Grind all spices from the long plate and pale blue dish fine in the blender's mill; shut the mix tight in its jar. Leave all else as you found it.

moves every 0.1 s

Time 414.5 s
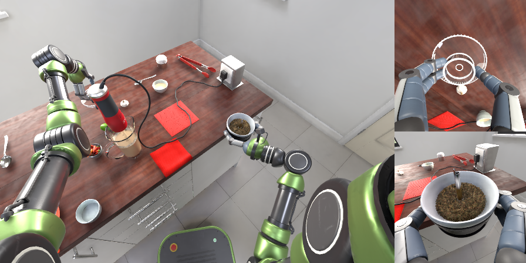C556 R547648352466530589593500536098t500442645i512558646m488557647e551655232 L379651404500600500508500600047t500532645i512468646m488467646e415609309 E491556

L502537500
L501531499
L501523499
L501516499
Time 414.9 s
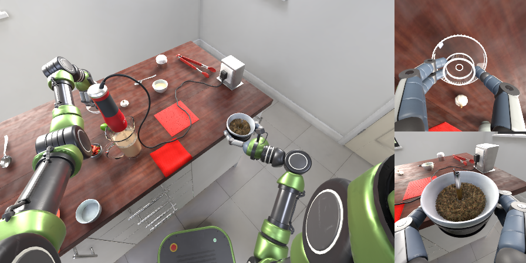C556 R547648352466530589593500536098t500442645i512558646m488557647e551655232 L380663404500600500508500600047t500532645i512468646m488467646e416610308 E491556

hold
L501503499
hold
hold
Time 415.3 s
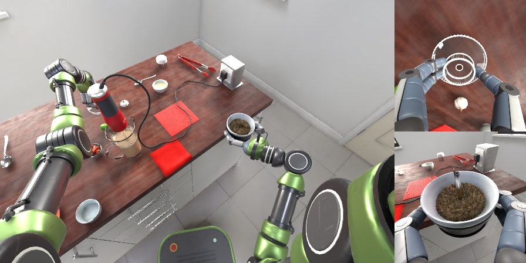C556 R547648352466530589593500536098t500442645i512558646m488557647e551655232 L380665404500600500508500600047t500532645i512468646m488467646e416610308 E491556

Lt500482495i500516496m500517496
Rt500531500m500477500 Lt500494499i500506499m500506499
Lt500501500i500499500m500499500
Lt500502500i500498500m500498500
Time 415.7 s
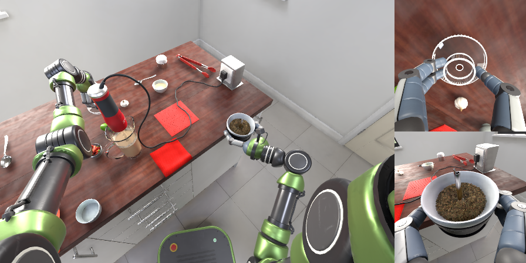C556 R547648352466530589593500536098t500443645i512559646m488558646e551655232 L380665405500600500508500600049t500533645i512468646m488466646e416610308 E491556

Lt500503500i500497500m500497500
Lt500503500i500496500m500496500
Lt500513500i500487500m500487500
Lt500520500i500480500m500480500
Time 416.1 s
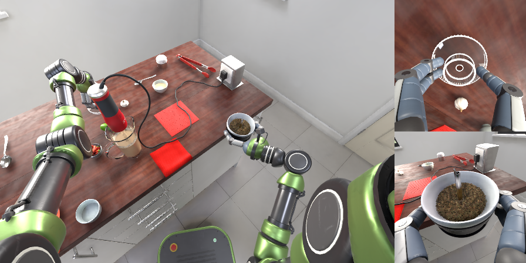C556 R547648352466530589593500536098t500443645i512559646m488558646e551655232 L380665404500600500508500600066t500541645i512459646m488458647e416610308 E491556

Lt500522500i500479500m500480500
Li500486500m500487500
Lt500507500
hold
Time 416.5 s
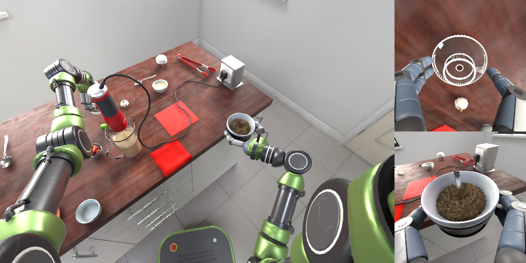C556 R547648352466530589593500536098t500443645i512559646m488558646e551655232 L380665404500600500508500600100t500559645i512442646m488442647e416610308 E491556

hold
hold
hold
L501497498
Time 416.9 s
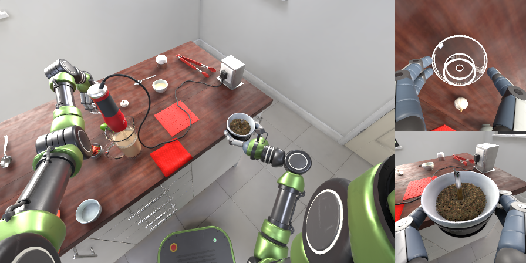C556 R547648352466530589593500536098t500443645i512559646m488558646e551655232 L380665404500600500508500600101t500560645i512442646m488442647e416610308 E491556

L501493498
L500485498
L500476498
L499465496
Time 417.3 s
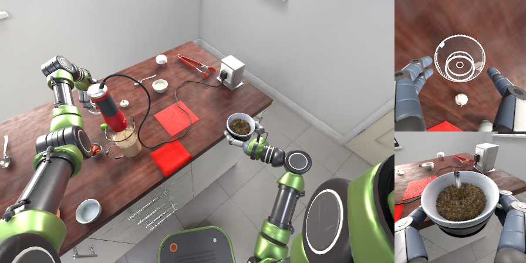C556 R547648352466530589593500536098t500443645i512559646m488558646e551655232 L380660404500600500508500600101t500560645i512442646m488442647e416610308 E491556

L497457493
L492453485
L486453476
L482454469
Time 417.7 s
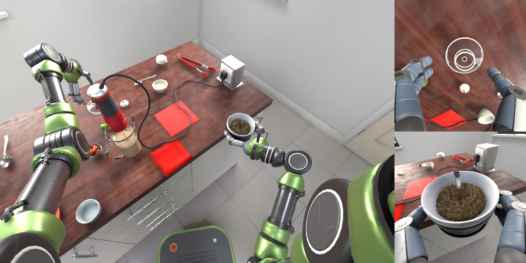C556 R547648352466530589593500536098t500443645i512559646m488558646e551655232 L377646399500600501508499600101t500560645i512442646m488442647e414611307 E491556

L480457466
L485468474
L492482485
L498493494
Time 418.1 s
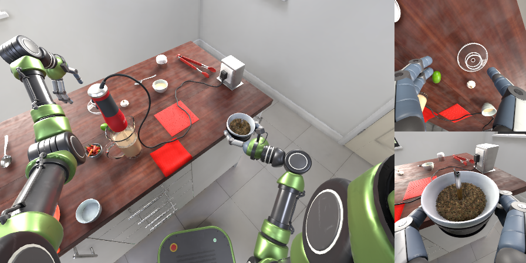C556 R547647352466530589593500536098t500443645i512559646m488558646e551655232 L372637392500600501508499600101t500560645i512442646m488442647e411613304 E491556

hold
hold
hold
B498500503
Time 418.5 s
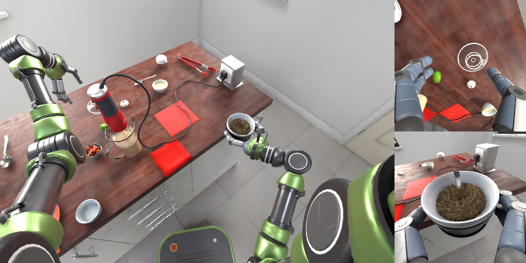C556 R547648352466530589593500536098t500443645i512559646m488558646e551655232 L372636392500600500508500600101t500560645i512442646m488442647e411612304 E491556

B494501512
B487502524
B479502537
B472503549
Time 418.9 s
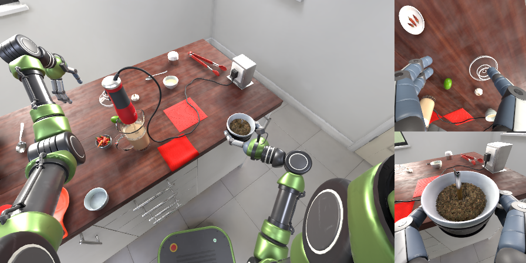C557 R541648347466530589593500536098t500443645i512559646m488558646e544655227 L366637388500600500508500600101t500560645i512442646m488442647e406613303 E491556

B466503559
B462503567
B459503573
B457503576
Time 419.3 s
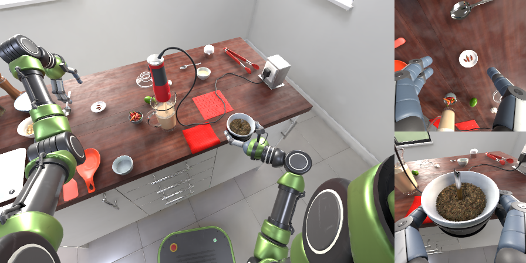C556 R541647349464530588593499538098t500443645i512559646m488558646e546654230 L365636387500600500506500600101t500560645i512442646m488442647e407612305 E491556

B456503578
B456503577
B458503574
B462503569
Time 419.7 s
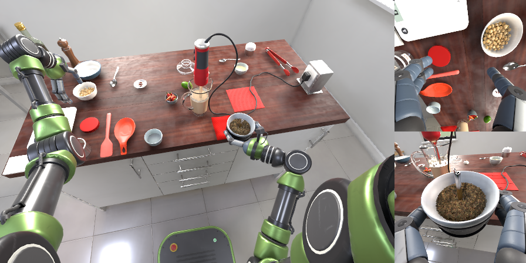C556 R534650350464530588593499537098t500443645i512559646m488558646e540658232 L358639388500600500506500600101t500560645i512442646m488442647e400615305 E491556

B466503562
B471503552
B477502540
B484501528
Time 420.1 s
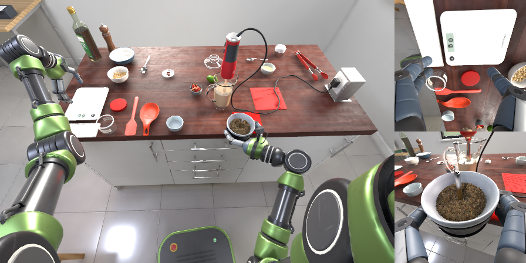C556 R543648352466530589593499536098t500443645i512559646m488558646e546655233 L368637392500600500508500600101t500560645i512442646m488442647e407612307 E491556

B492501516
hold
hold
hold
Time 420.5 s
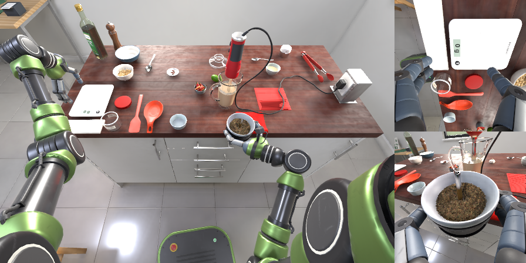C556 R544648352467531589594500535098t500443645i512559646m488558646e546655232 L369637395500600500509500600101t500560645i512442646m488442647e407612306 E491556

hold
hold
hold
hold
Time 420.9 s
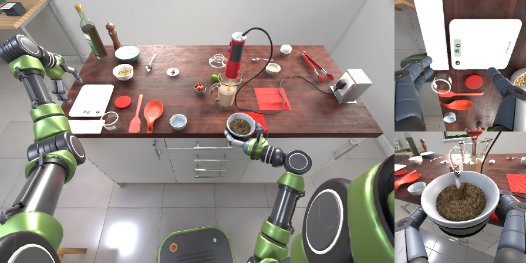C556 R544648351467530589594500535098t500443645i512559646m488558646e546655232 L369636394500600500509500600101t500560645i512442646m488442647e407613306 E491556

hold
hold
hold
hold
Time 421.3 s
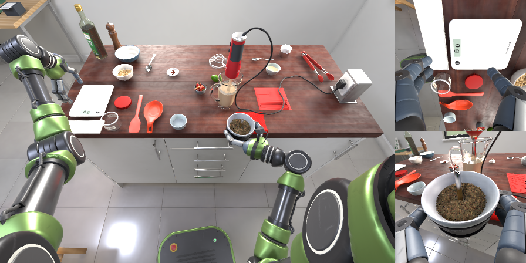C556 R544648351467530589594500535098t500443645i512559646m488558646e546655231 L369637394500600500509500600101t500560645i512442646m488442647e407613306 E491556

hold
hold
L511501494502502507500
L522504489504503514500
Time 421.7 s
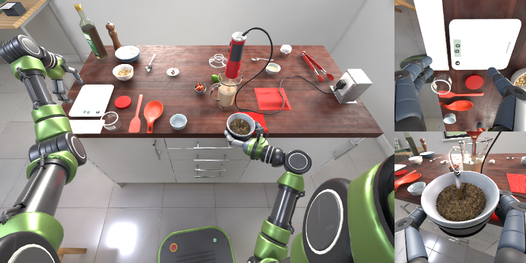C556 R544648351467530589594500535098t500443645i512559646m488558646e546655231 L370637394497600501510499599101t500560645i512442646m488442647e407613305 E491556

L532506484505505519500
L535506481506505521500
L536506481506505522500
L535507481506505522500
